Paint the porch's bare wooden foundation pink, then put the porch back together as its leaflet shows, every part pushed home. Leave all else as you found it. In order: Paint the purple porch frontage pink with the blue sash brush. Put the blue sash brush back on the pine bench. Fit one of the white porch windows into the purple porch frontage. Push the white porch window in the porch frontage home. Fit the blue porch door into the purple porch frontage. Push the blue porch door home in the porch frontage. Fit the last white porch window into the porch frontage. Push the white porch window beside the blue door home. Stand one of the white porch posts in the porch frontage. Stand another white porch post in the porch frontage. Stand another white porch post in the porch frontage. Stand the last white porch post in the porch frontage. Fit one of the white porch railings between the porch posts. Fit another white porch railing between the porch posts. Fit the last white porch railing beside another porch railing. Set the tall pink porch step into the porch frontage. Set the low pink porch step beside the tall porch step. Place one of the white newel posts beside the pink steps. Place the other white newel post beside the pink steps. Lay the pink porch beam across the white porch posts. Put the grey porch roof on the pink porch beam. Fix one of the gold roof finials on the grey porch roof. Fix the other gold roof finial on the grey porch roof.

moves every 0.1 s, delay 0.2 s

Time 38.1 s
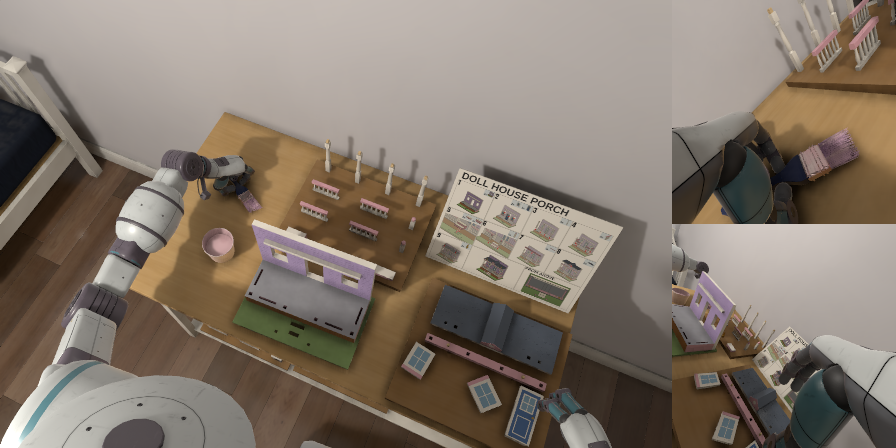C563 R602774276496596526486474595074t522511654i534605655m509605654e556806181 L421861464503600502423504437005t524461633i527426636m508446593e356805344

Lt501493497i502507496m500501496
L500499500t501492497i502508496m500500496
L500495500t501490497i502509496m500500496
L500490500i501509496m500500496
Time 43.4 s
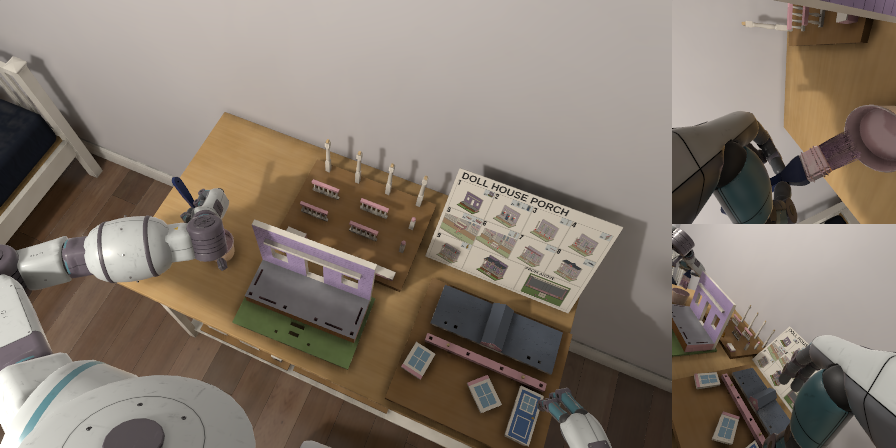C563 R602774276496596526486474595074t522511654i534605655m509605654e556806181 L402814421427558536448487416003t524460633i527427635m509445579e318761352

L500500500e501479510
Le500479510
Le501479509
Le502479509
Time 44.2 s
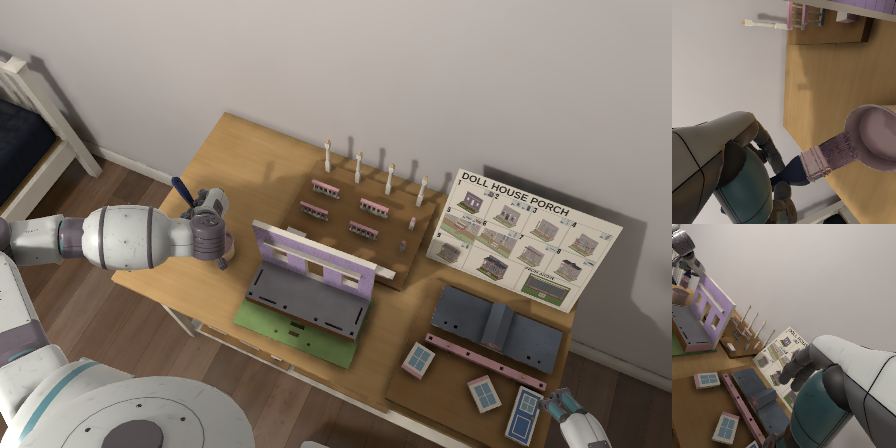C563 R602774276496597526486474595074t522511654i534605655m509605654e556806181 L402815421427558536448487415003t524460633i527427635m509445579e320743361

Le505479509
Le506478509
Le507478509
Le507477509
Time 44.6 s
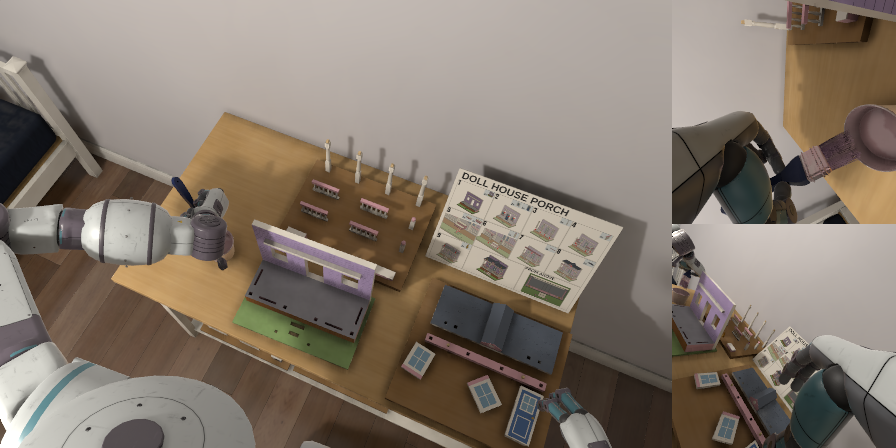C563 R602774276496596526486474595074t522511654i534605655m509605654e556806181 L402814421427558536448487415003t524460633i527427635m509445579e322734364

Le508477508
Le509477508
Le511475509
Le512476509
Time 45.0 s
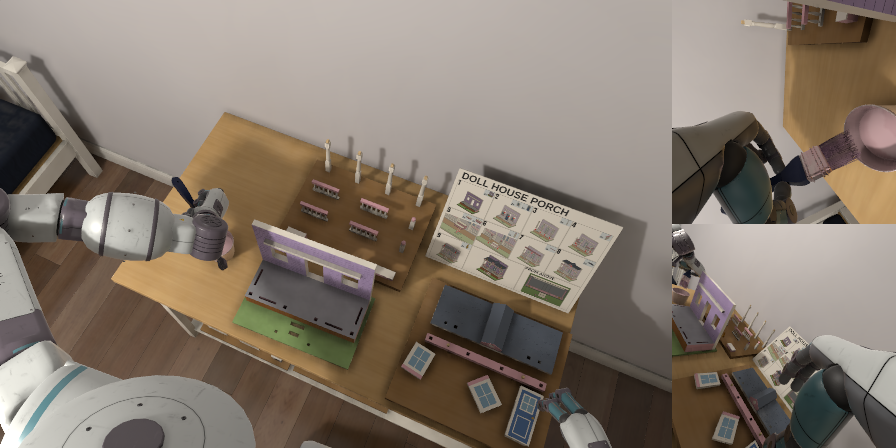C563 R602774276496596526486474595074t522511654i534605655m509605654e556806181 L402814421427558536448487415003t524460633i527427635m509445579e326724368

Le508482506
hold
L500501499499500499500
hold
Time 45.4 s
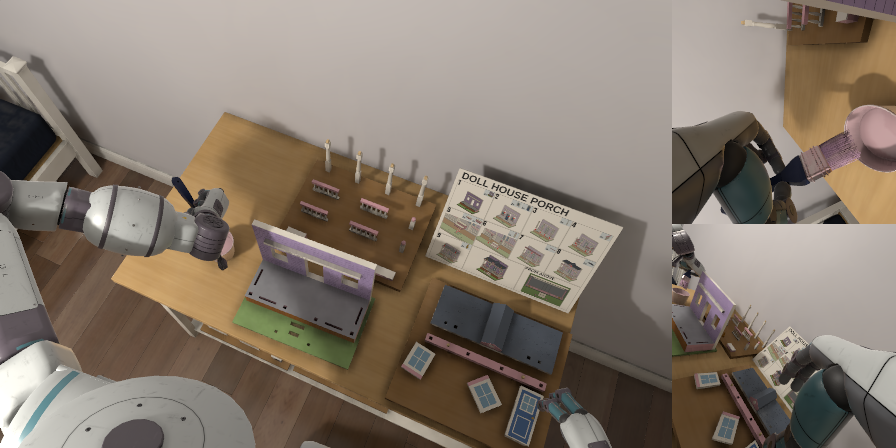C563 R603774276496596526486474595074t522511654i534605655m509605654e556806181 L402814421427558536448487415003t524460633i527427635m509445579e330717371

hold
hold
L501506499e500509500
L502513498501500500500e499518500
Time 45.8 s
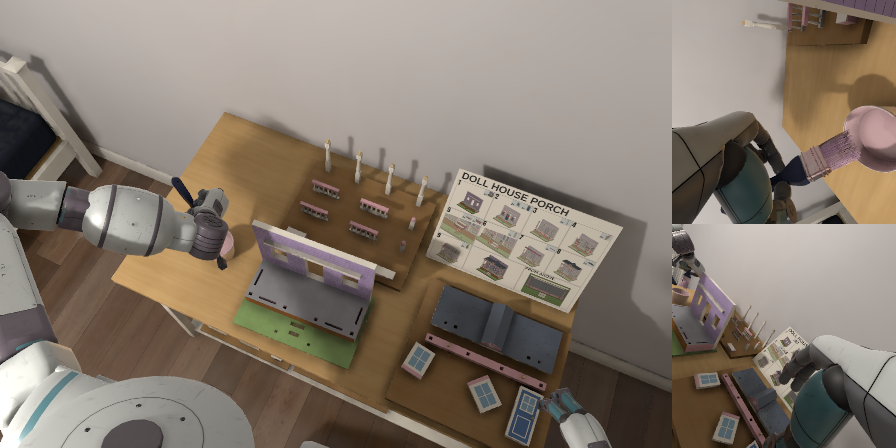C563 R602774276496596526486474595074t522511654i534605655m509605654e556806181 L402815421427559535448487415003t524460633i527427635m509445579e329718370

L502520497e503520502
L503521497e506515503
L504523496501501500500e509513504
L504523496502501500500e509513504
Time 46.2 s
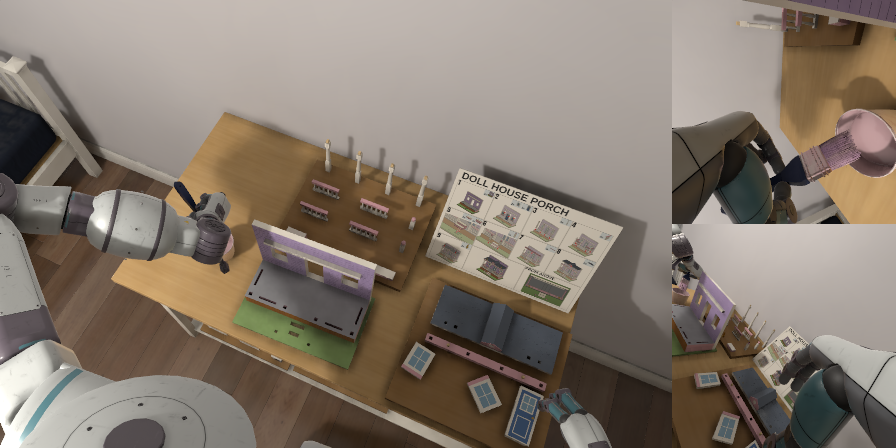C563 R602774276496596526486474595074t522511654i534605655m509605654e556806181 L403821420427559536448487415003t524460633i527427635m509445579e330725371

L502520496e505515502
L502514497e501514500
L501508498e498512498
L500502500e495508496
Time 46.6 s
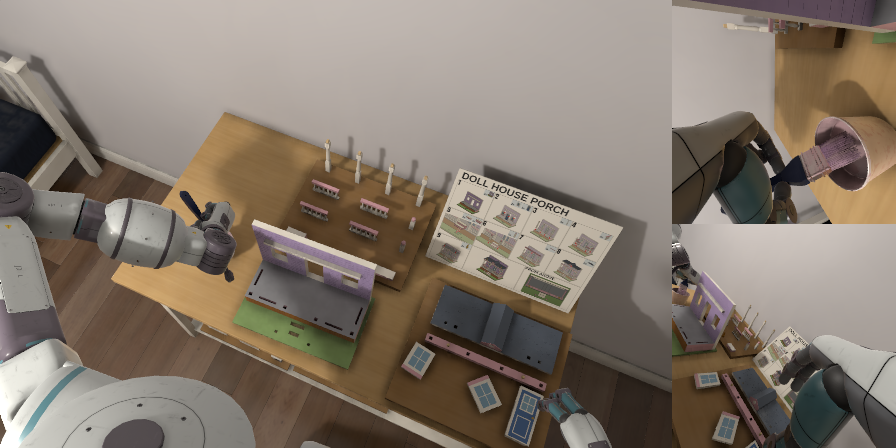C563 R602775276496596526486474595074t522511654i534605655m509605654e556806181 L404830418427558537448489415003t524460633i527427635m509445579e333731372

L498492502
L497484503
L496477505
L495474506
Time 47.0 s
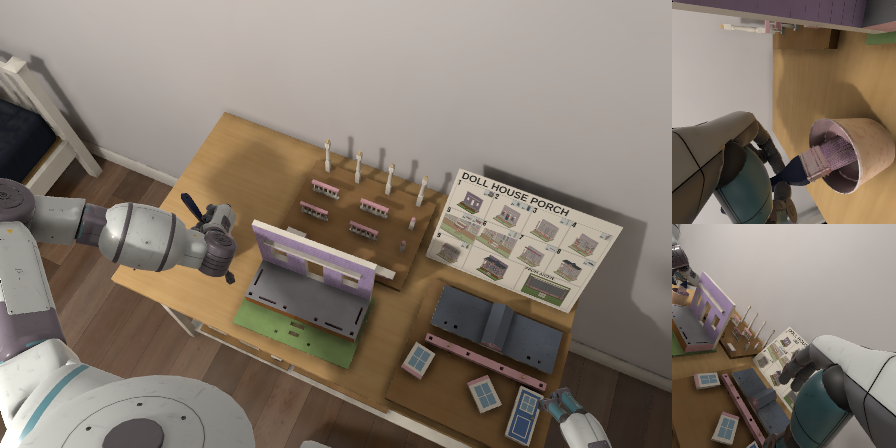C563 R602774276496596526486474595074t522511654i534605655m509605654e556806181 L404829419427558537448489415003t524460633i527427635m509445579e330731370

L494473506e489485494
L495474505e490485495
L499478498498499498500e492488495
L501485489495497497500
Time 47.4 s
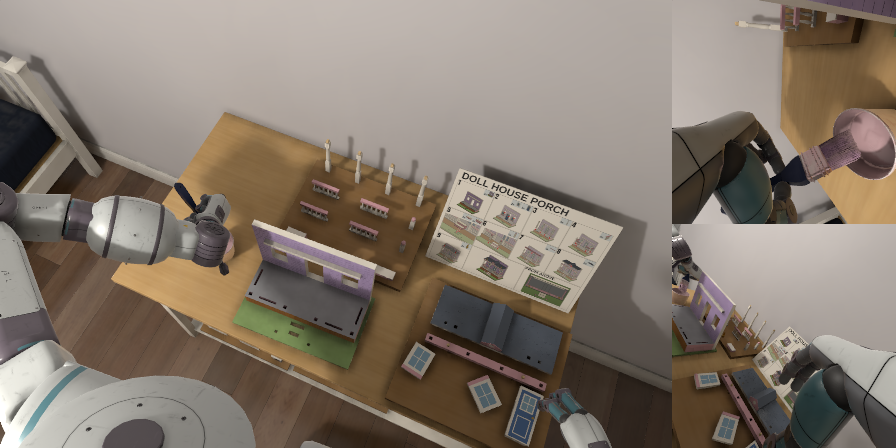C563 R602774276496596526486474595074t522511654i534605655m509605654e556806181 L402818421428558537447489416003t524460633i527427635m509445579e326725368

L506488477491496496500
L510493467488494495500
L513493462486492493500e501496501
L515493460485491493500e503495503
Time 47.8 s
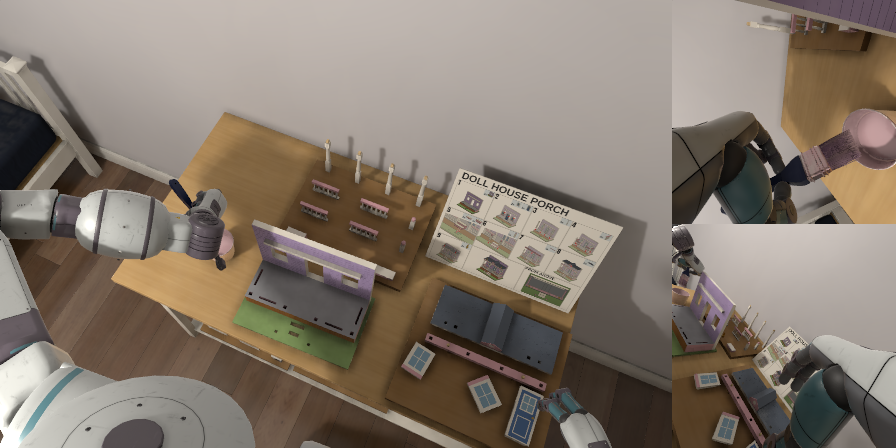C563 R602774276496596526486474595074t522511654i534605655m509605654e556806181 L403812414429565529450483415003t524460633i527427635m509445579e323723366

L518493460485491493500e507494505
L520494460484490493500e511492508
L522494460484489494500e514493510
L525495459485489495500e517499511
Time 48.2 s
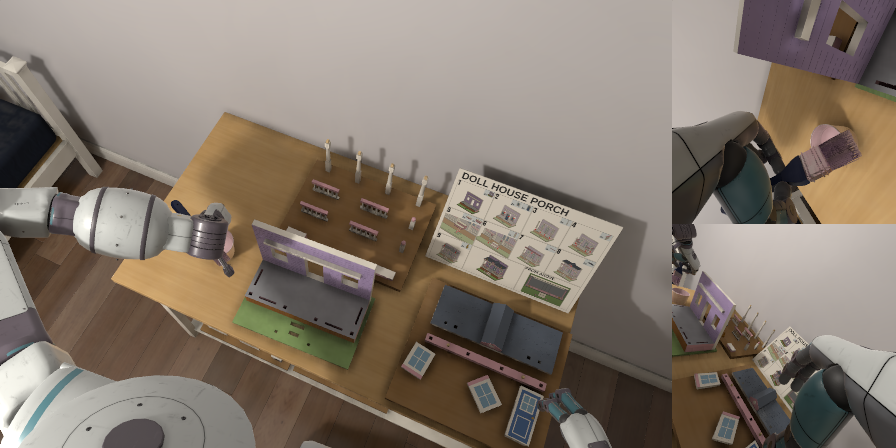C563 R602774276496596526486474595074t522511654i534605655m509605654e556806181 L410809396435575506458470414003t524460633i527427635m509445579e325720368

L528496460487488495500e520503513
L531499460488488495500e524506515
L533503460489488496500e529509516
L536503462492488497500e534510517
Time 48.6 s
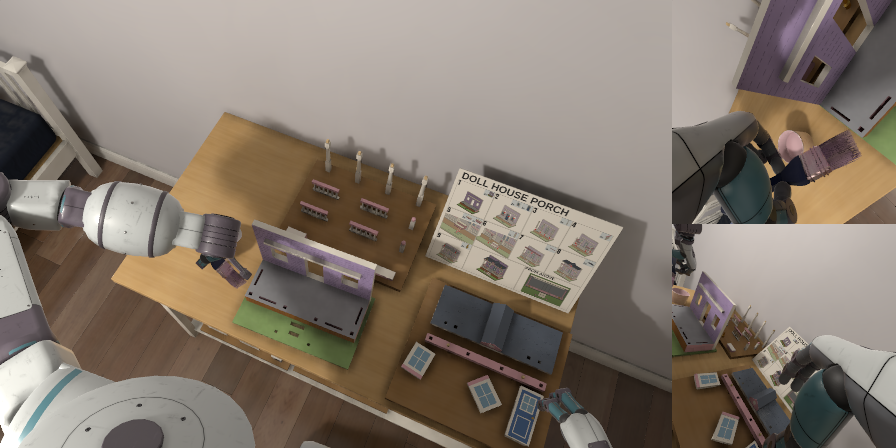C563 R602775276496597526486474596074t522511654i534605655m509605654e556806181 L420808377442579480469456416003t524460633i527427635m509445579e334721373

L537507463495488498500e539513518
L537512463497488499500e543517518
L538513465499489499500e547518516
L538516467501490500500e550520514
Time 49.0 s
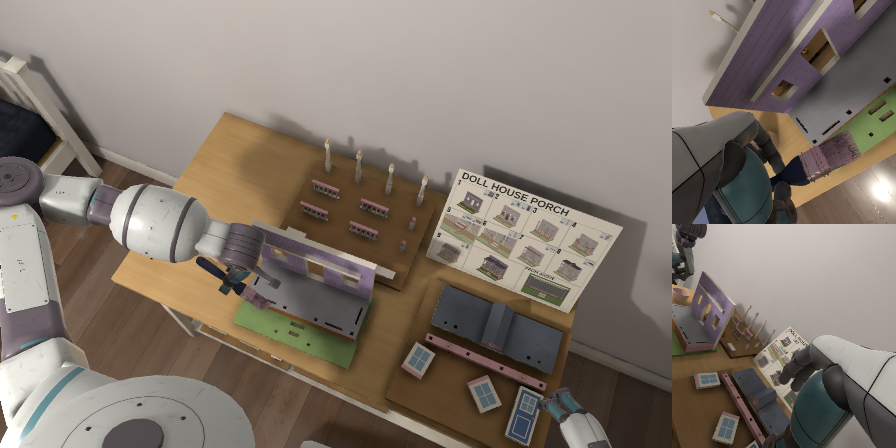C563 R602774276496597526486474596074t522511654i534605655m509605654e556806181 L438811358451578462484449416003t524460633i527427635m509445579e350727381

L538520468504491500500e555520513
L538523468506491500500e562508513
L537525469507492500500e567505510
L537525472509492500500e570505506
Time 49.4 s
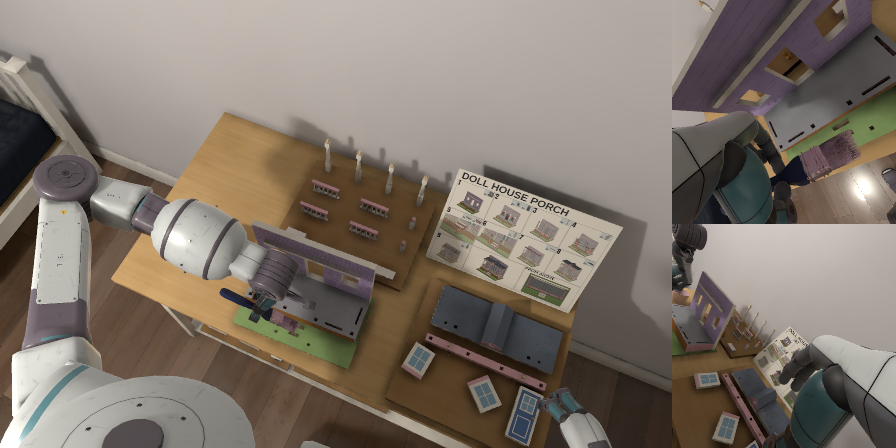C563 R602774276496597526486474596074t522511654i534605655m509605654e556806181 L454819344456580459496453412003t524460633i527427635m509445579e374734387

L536530473510492500500e576503502
L535531476512493500500e576505496
L532531482513494500500e574503491
L527530489514494500500e565506488
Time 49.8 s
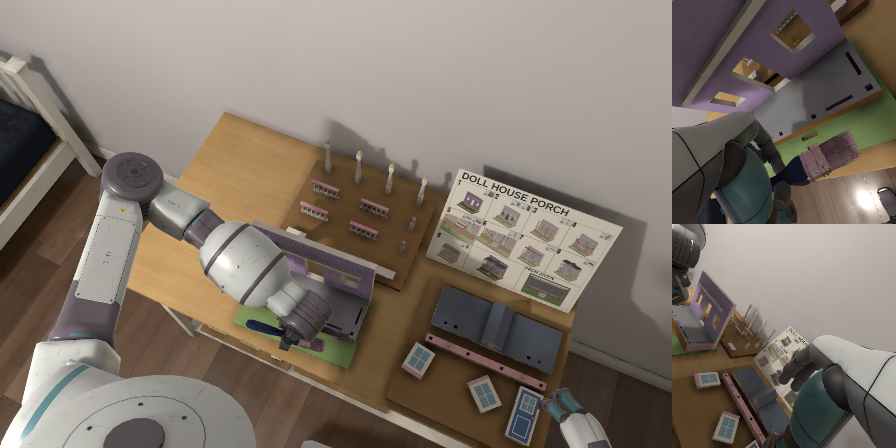C563 R602774276496597526486474596074t522511654i534605655m509605654e556806181 L470832332460586467507467406003t524460633i527427635m509445579e406735387

L518522497511496500500e543508489
L510513502508498500500
L504506504
hold
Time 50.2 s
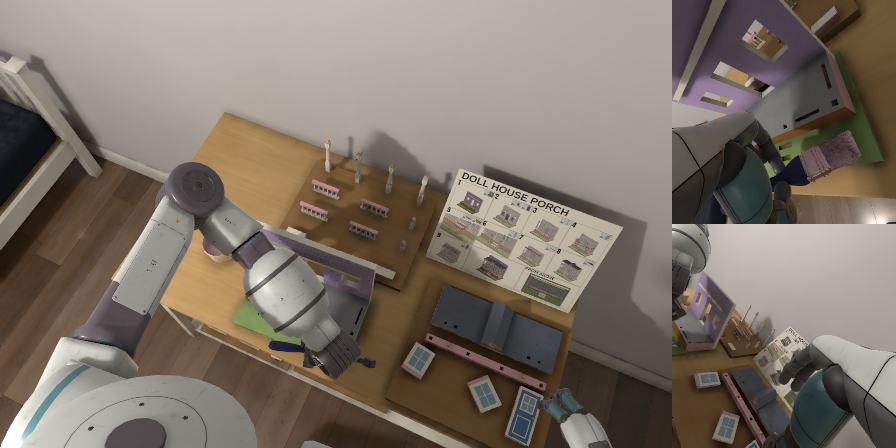C563 R603774276496596526486474595074t522511654i534605655m509605654e556806181 L479841331461590479513483402003t524460633i527427635m509445579e425738383

hold
hold
L502499505500500499500
L504499510500501499500
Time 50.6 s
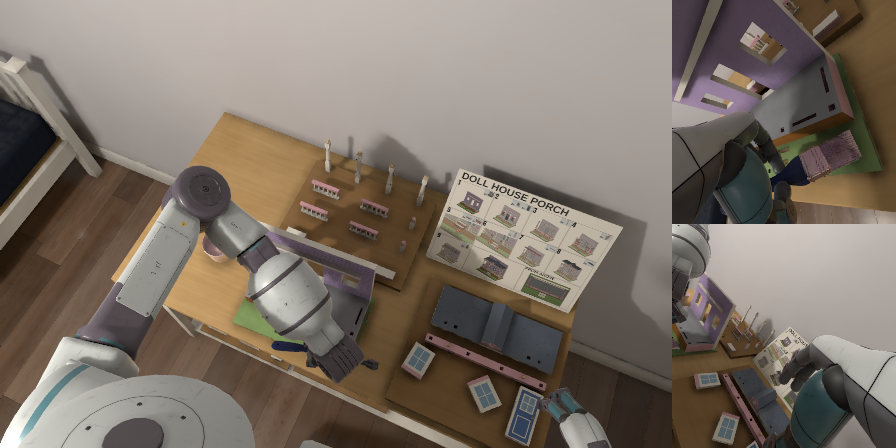C563 R602774276496596526486474595074t522511654i534605655m509605654e556806181 L479842331461590480513484402003t524460633i527427635m509445579e426739383

L505499513500502498500
L505500514
L499500514500501498500
L491500512
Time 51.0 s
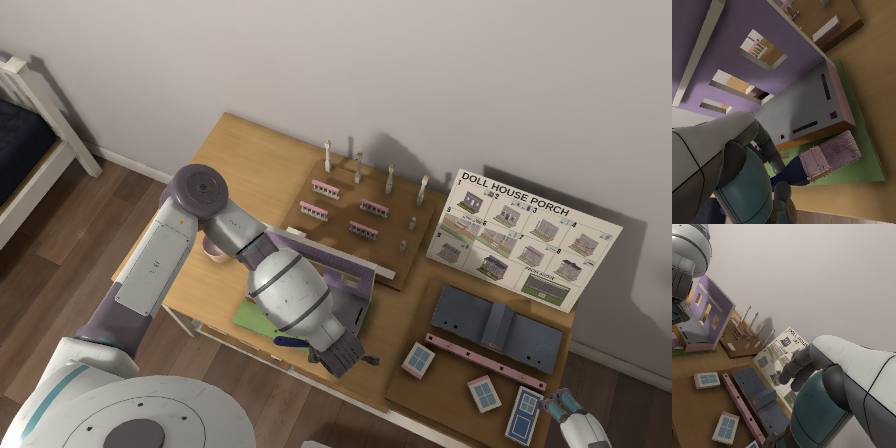C563 R602774276496596526486474595074t522511654i534605655m509605654e556806181 L481842335463591481511484402003t524460633i527427635m509445579e424737384

L482500511e482491505
L476500512t504492497i502510495m500499499
L473499512
L472500511
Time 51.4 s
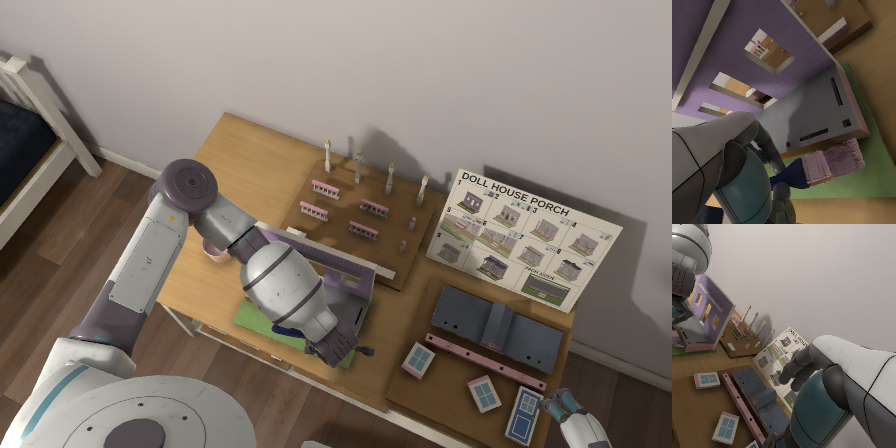C563 R602774276496596526486473595074t522511654i534605655m509605654e556806181 L474842341464591481510483402004t523460633i527427636m509444579e416734386

L473500511501500500500
L474500512e475491504
L473500511e475490503
L473499512e473491502
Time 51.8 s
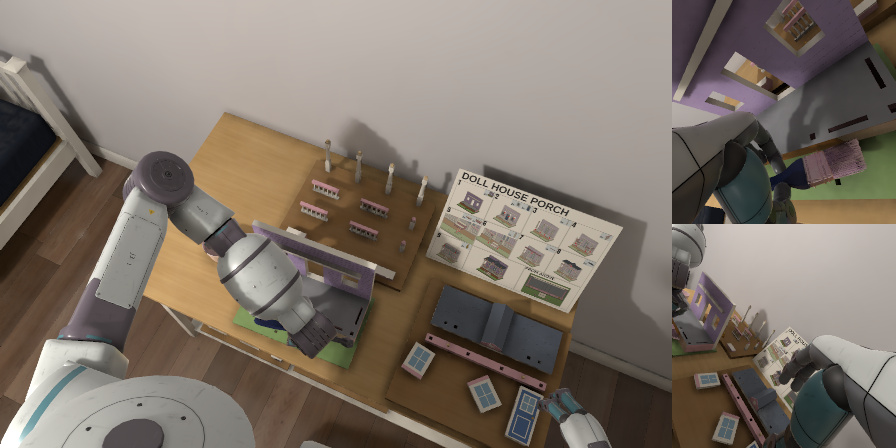C563 R602774276496596526486474595074t522511654i534605655m509605654e556806181 L463842346464591482509484402005t523461633i527427635m509444579e404731388

L473499511e472492501
L473500511e472492501
L473500511e472492500
L473500512e471493500
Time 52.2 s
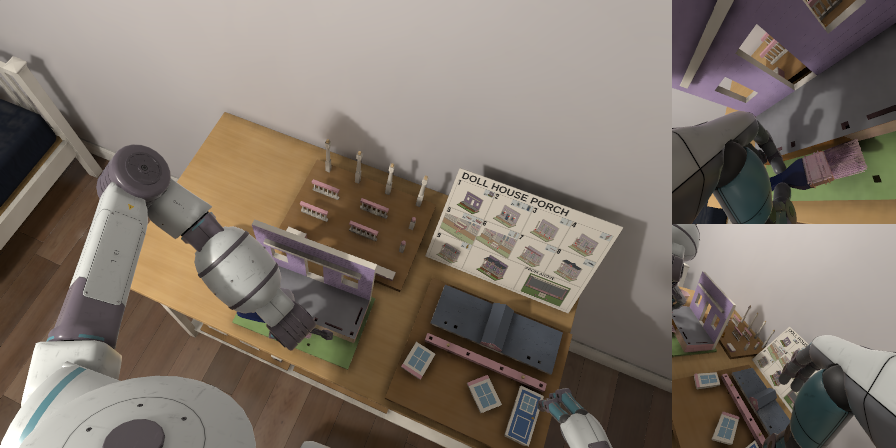C563 R602774276496596526486474595074t522511654i534605655m509605654e556806181 L451842351464591482509484402005t523461633i527427635m509444579e392727389

L474499512e471492499
L473500511e469495497
L473499512e460504494
L473500511e457508492
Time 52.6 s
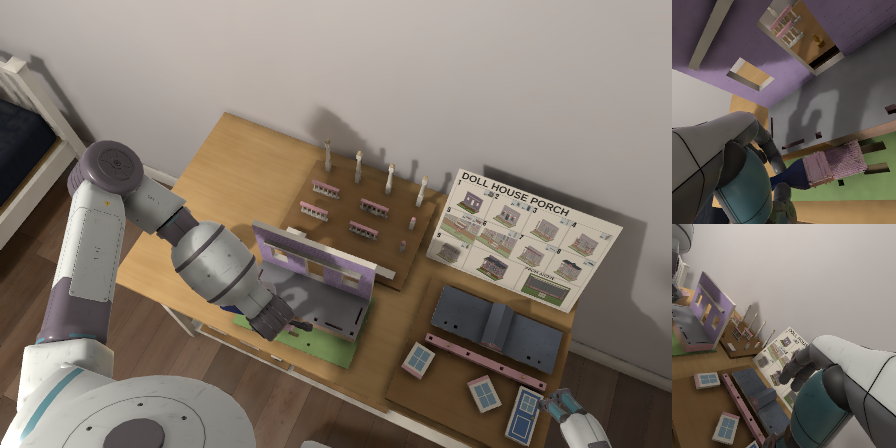C563 R602774276496596526486474595074t522511654i534605655m509605654e556806181 L441842355464591482509484402005t524461633i527427635m509444578e379724388

L472501510e458507491
L473500511e456508488
L473501511e458506487
L473500512e459506485
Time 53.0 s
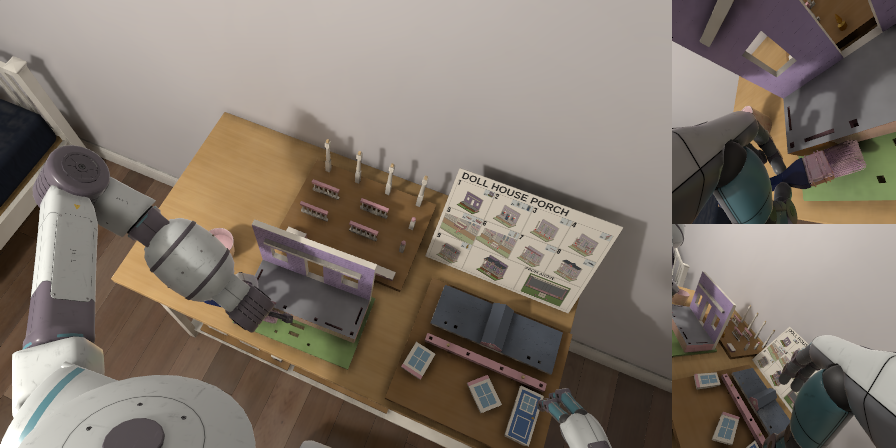C563 R602774276496596526486473595074t522511654i534605655m509605654e556806181 L429842360464591482509484402005t524461633i527428635m509444578e360727384

L474499512t503490496e458507483
L473501510e457510480
L473500511e458509478
L474499510
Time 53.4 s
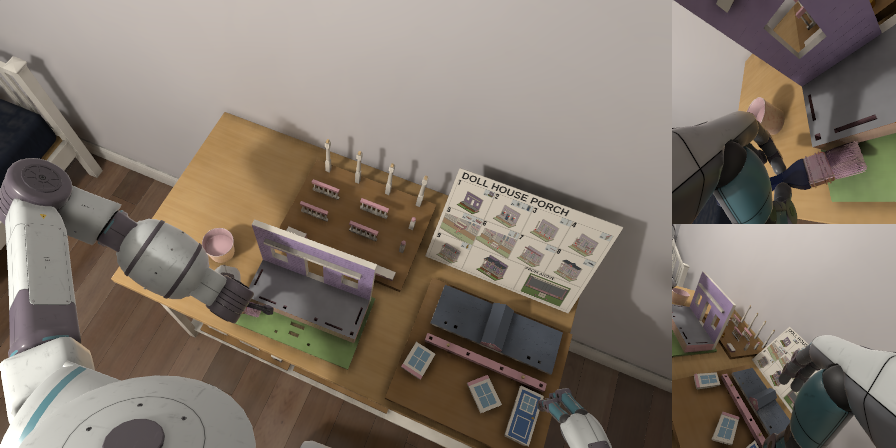C563 R602774276496596526486474595074t522511654i534605655m509605654e556806181 L418842365464591481510484402005t524461634i527428635m509444578e342730377

L477500502
L481498495e476504485
L486497489e478511484
L490498486e484510488
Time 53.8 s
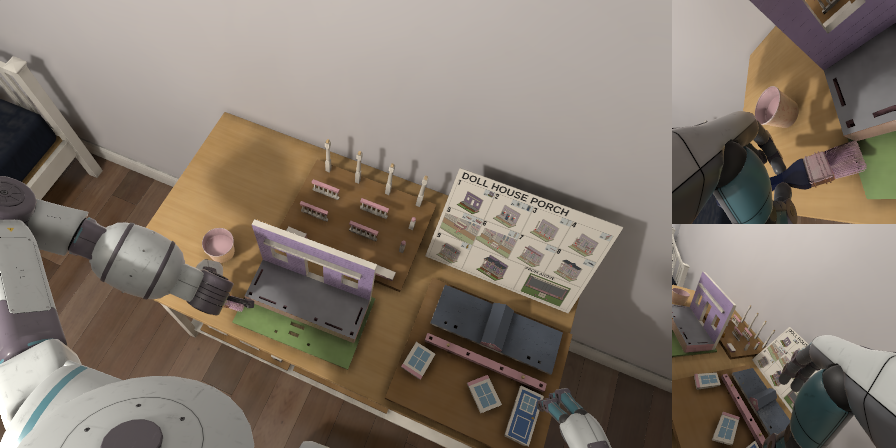C563 R602774276496596526486474595074t522511654i534605655m509605654e556806181 L407842367464591481509484402004t525461633i527428635m509444578e329731369

L495499490
L498500496
hold
hold
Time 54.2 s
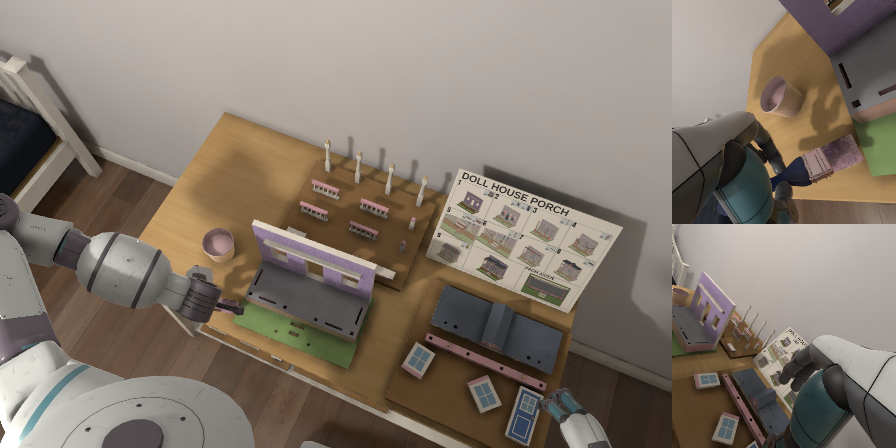C563 R602774276496596526486474595074t522511654i534605655m509605654e556806181 L403841363464591482510484402004t525461633i527428635m509444578e324734366

L507500494
L515500487
L530501483e533512520
L542501482499500499500e546515525
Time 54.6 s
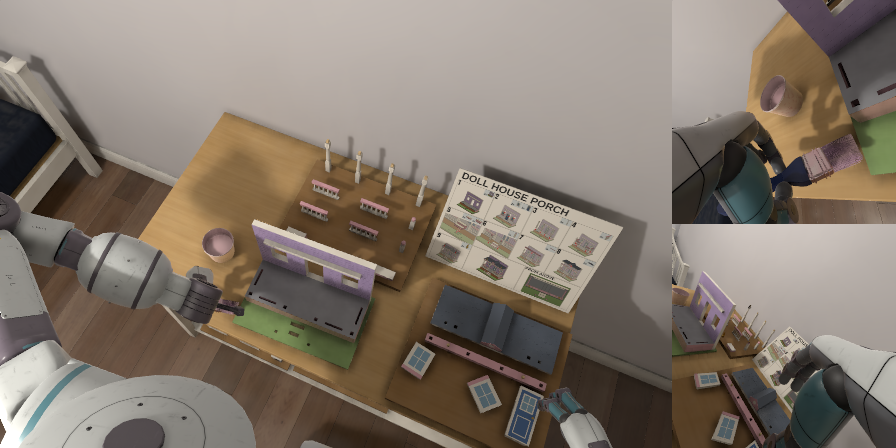C563 R602774276496596526486474595074t522511654i534605655m509605654e556806181 L405841361464591482510484402004t525461633i527428635m509444578e328736368

L550501481e554519525
L552501480499499499500e557521522
L553500480e558520518
L552501479499500499500e558521514
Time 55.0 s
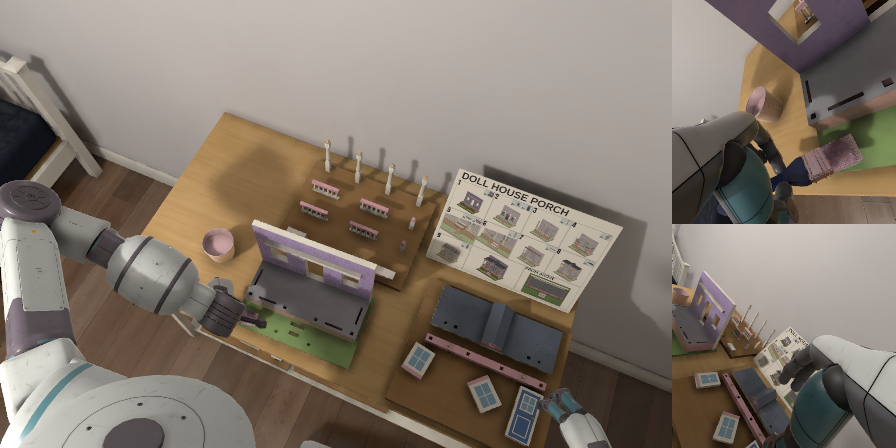C563 R603774277496597526486474595074t522511654i534605655m509605654e556806181 L426841352465592481510483402004t526461633i527428635m509444578e350743378

L552500479499500498500e559518512
L552501479e567503514
L552500480499499498500e576486513
L553499480e572487508
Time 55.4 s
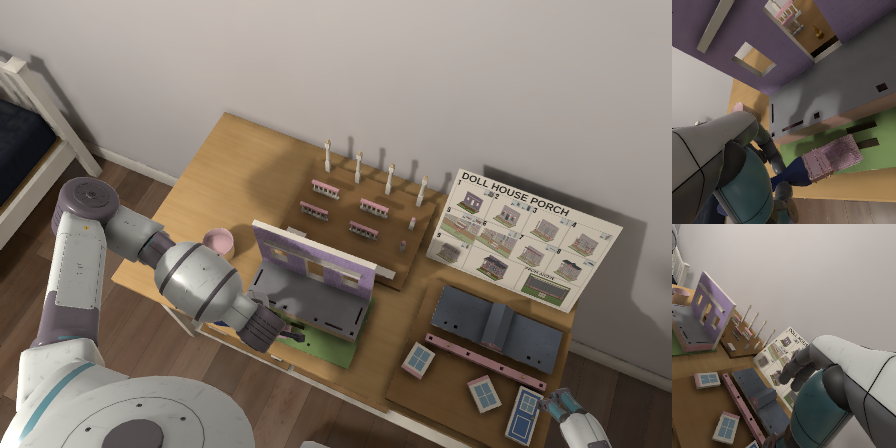C563 R602774276496597526486474596074t522511654i534605655m509605654e556806181 L449842343467592480510482402004t526461633i527428635m509444578e377750384

L551501479499500499500e569490502
L548501481499500499500e560496498
L541499488e543500496
L531500495499499498500e527504496
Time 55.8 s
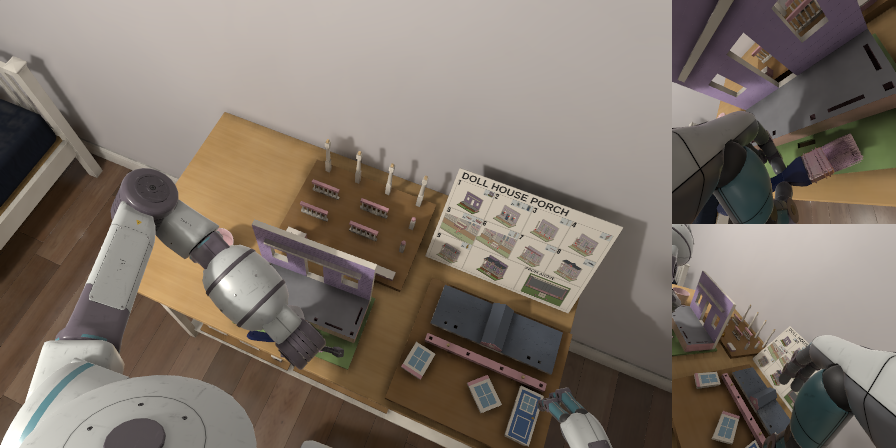C563 R603774276496597526486474596074t522511654i534605655m509605654e556806181 L468842335468592479510481402004t526461633i527428635m509444578e407745385

L520500505e511500498
L510500513
L502499515
L496500514
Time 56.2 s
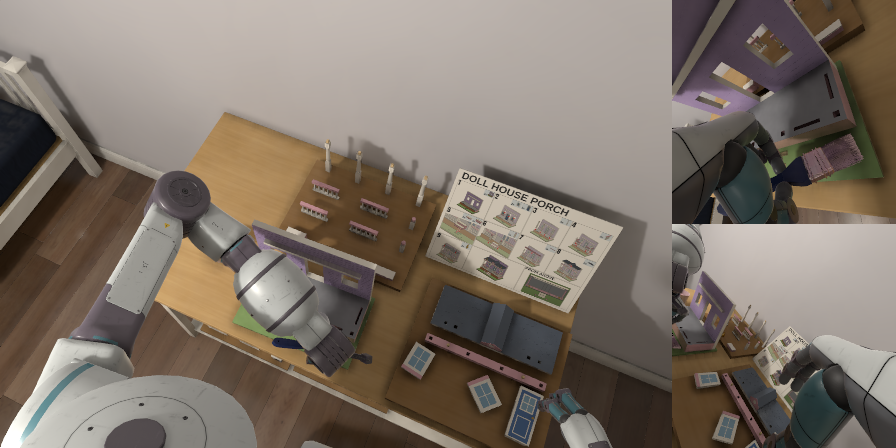C563 R602774276496596526486474595074t522511654i534605655m509605654e556806181 L480842334469593478511481403004t526461633i527428635m509444578e414745384

L487500513
L478500512
L473500512e473491505
L471499512
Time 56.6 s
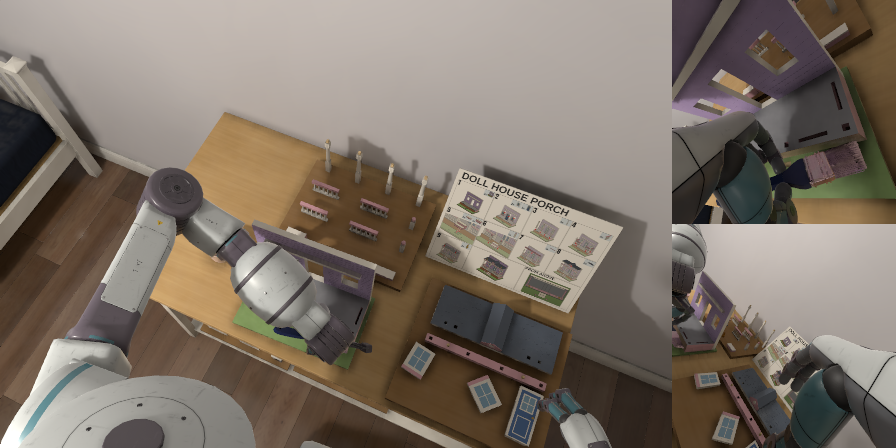C563 R603774276496596526486474595074t522511654i534605655m509605654e556806181 L476842340470593478511480403005t524461634i527428635m509444578e406744386

L472499512
L473500511
L473500511e472491501
L472500511e473490500
